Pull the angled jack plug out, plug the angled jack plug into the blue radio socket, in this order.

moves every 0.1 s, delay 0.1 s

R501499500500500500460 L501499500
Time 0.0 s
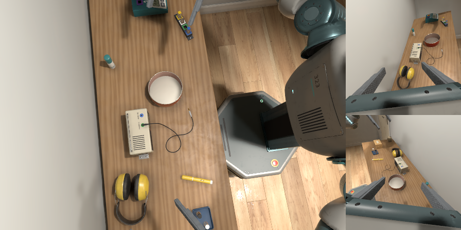C579 R497670358469568434410500543128e562686442 L488670213448567553583526549128e571686141

R500501494500502500460
R498505484501505499460
R496510471502510497460
R493514460503514496460
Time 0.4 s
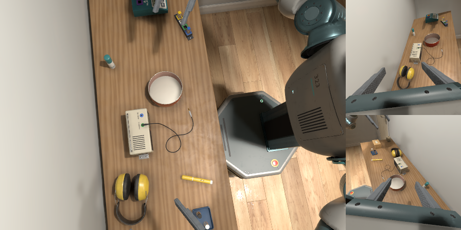C579 R497671356467568435411501546068e561686442 L488670213448567553583526549128e571686141

R492518451503517496477
R491521445504519496500e447506466
R491524442504520495500e438509454
R491525441504521495500
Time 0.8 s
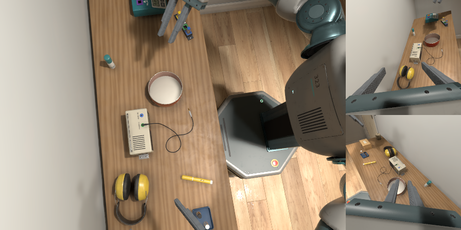C579 R494678340460573445421503562030e550685436 L488670213448567553583526549128e571686141

R491526441504521495500e437501443
R492527441504522495500e441488444
R492528442504522495500e446476447
R493529443504521495500e450469447 L502499500
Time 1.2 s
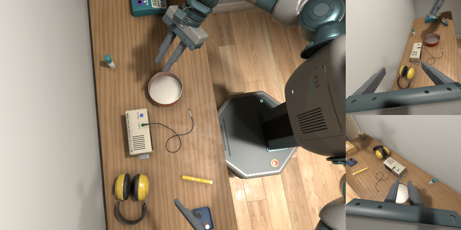C579 R491687321453578459438504579030e529686418 L488670213448567553583526549128e571686141

R492530444504521495500e453465444
R492532445504521494500e456463439
R491534446504522494500e460462436
R491535447504522494500e465462433
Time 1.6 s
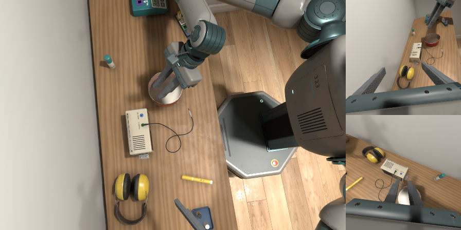C579 R488697303450583474459503591030e514676400 L488670212448567553583526550128e571686141

R490534452503520495500e472470437
R491532459503517496500e479475442
R492528470502514497500e486485454
R494520479502510497500e491493466
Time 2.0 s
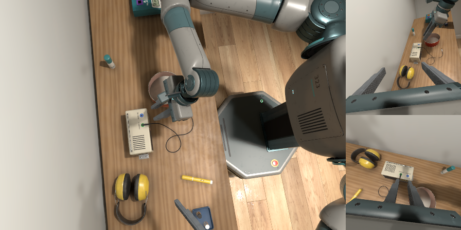C579 R485708287451586489479501598030e504665379 L488671212448567553583526549128e571686140

R496514488501507498500e494500480
R498508494
hold
hold
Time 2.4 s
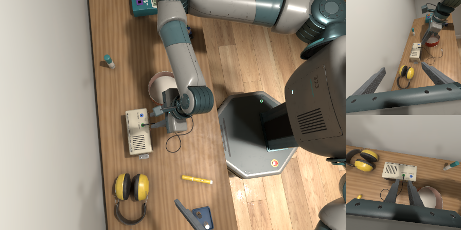C579 R483713283452587494487500599030e501663370 L489671212448567553583526550128e571686141

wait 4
L501499501
R501499502
hold
hold
hold
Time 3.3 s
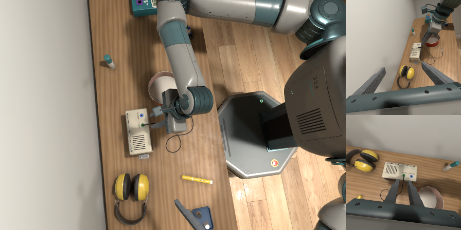C579 R483713283452588494487500599030e501663370 L489670212448567553583526549128e570686141

R493505501
R484511500
R475521499
R470528498500499500500
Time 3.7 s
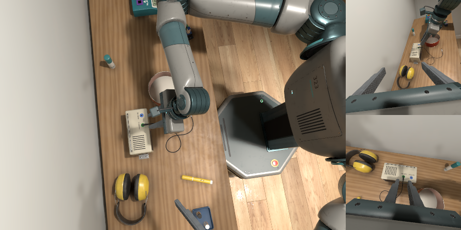C579 R480715283452588494487500599030e501664370 L489670212448567553583526549128e570686141

R472531499
R478529499
R486522500
R492515500
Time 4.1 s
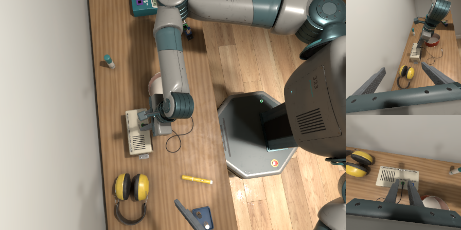C579 R472725282452588494487499599030e502670371 L488670212448567553583526549128e570686141

R497508501
R499504501
hold
hold
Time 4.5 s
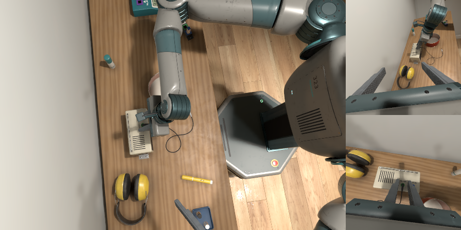C579 R470728282452588494487500599030e502672371 L489670212448567553583526549128e570686141

hold
R501499501500500500470
hold
hold
R501499501
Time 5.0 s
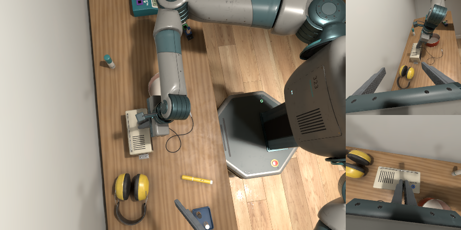C579 R470728282452588494486500599007e502672371 L489670212448567553583526550128e570686141

hold
R501497501
R501494501
R501490501
R501486501
R501484501
R501484501
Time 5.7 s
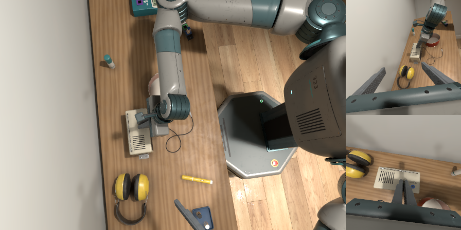C579 R470726282453588494487500599007e502671371 L488670212448567553583526549128e570686141

R501489504
R500491508
R499494515
R498496520
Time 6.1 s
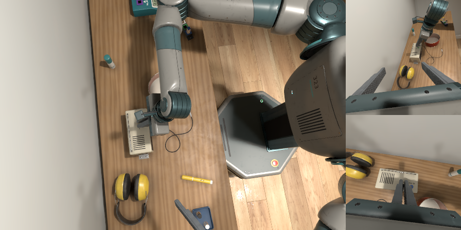C579 R470722282452588494487499599007e502669371 L489670212448567553583526550128e570686141

R498500522e505497521
R498503521e505500519
R499505516e504501515
R500505511
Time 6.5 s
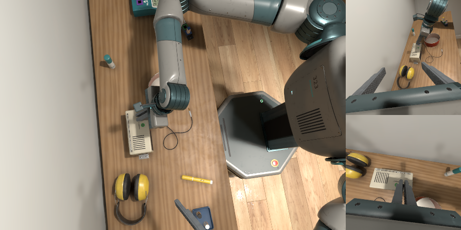C579 R469722288452587494486500599007e503668377 L489670212448567553583526549128e570686141

hold
hold
hold
R501500501
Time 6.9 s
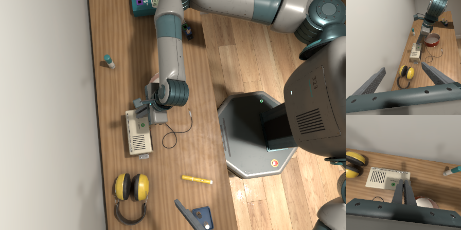C579 R469723291452588494487499599007e504669380 L489670212448567553583526549128e570686141

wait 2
R501501501
R500502501
R500504502
R500504502
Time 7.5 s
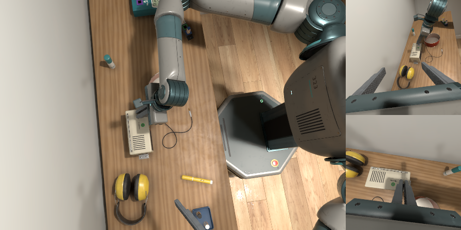C579 R469724291452588494487499599007e504669380 L489670212448567553583526549128e570686141

R501506501
R501507501
R501509501
R501510501
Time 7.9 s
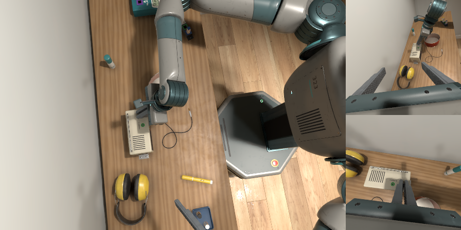C579 R469726291452588494486500599007e504670380 L489670212448567553583526549128e570686141

R501510501
R501510501
R501509501
hold
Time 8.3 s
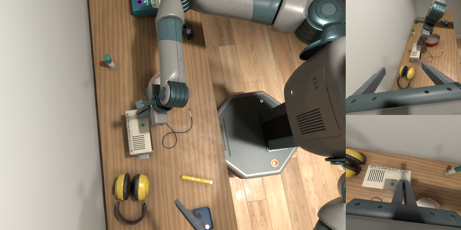C579 R469728291452587494487500599007e504672380 L489670212448567553583526549128e570686141

hold
R501502501 Le503499500
R501499501
hold
hold
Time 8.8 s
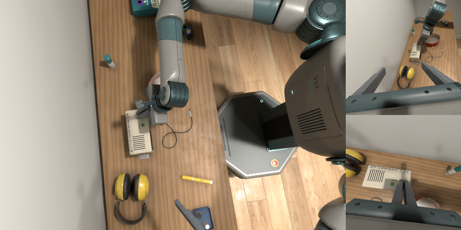C579 R469728291452587494487500599007e504672380 L488670212448567553583526550128e571686141

R501498501
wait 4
R501497501
hold
hold
R501498501499500500540
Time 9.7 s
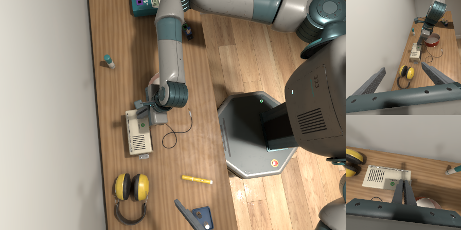C579 R469728291452588494486500599007e504671380 L488670212448567553583526549128e571686141

R501497501499500500540
R503494502500500500526
R505488502
R509478502
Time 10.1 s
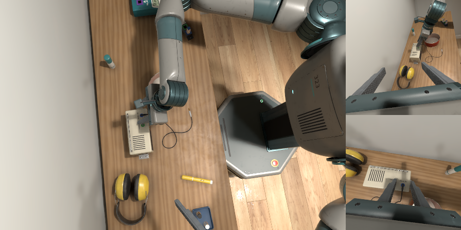C579 R469727291452588494487500599050e505671380 L489670212448567553583526549128e571686141

R514469502
R522461504
R529456505
R533456506
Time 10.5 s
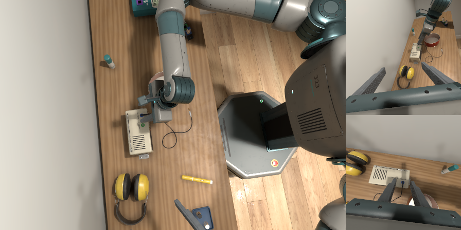C579 R474717292452588494487500599050e504666380 L489670212448567553583526549128e571686141

R533462506e499475501
R529469505e500477500 Le498500501
R523477504e500475499
R516486503e500484500
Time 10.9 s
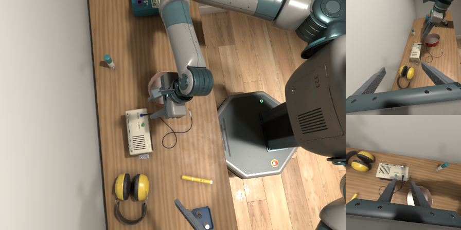C579 R483705293452587493486500599050e504658381 L489670212448567553583526549128e571686141

Re500490501
hold
hold
hold
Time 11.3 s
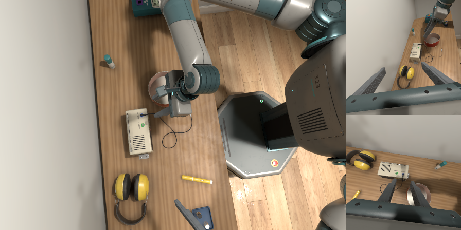C579 R486703294452588494486500599050e504654381 L489670212448567553583526549128e571685140

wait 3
R501499500
hold
R501500500
hold
